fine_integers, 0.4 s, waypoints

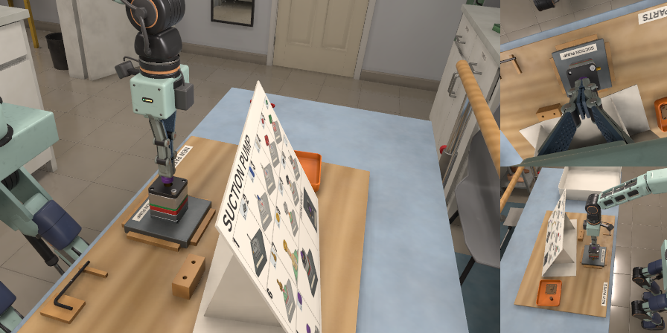R 478 -6 146, 0 1 -100, 1 100 1, 0. Base. Camera 778 -587 569, -20 82 -54, 96 27 6
47808,-626,14633,79,31409,156,0,0,0,0

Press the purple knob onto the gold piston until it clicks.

47737,-563,12886,82,31438,157,0,-3,-1,0
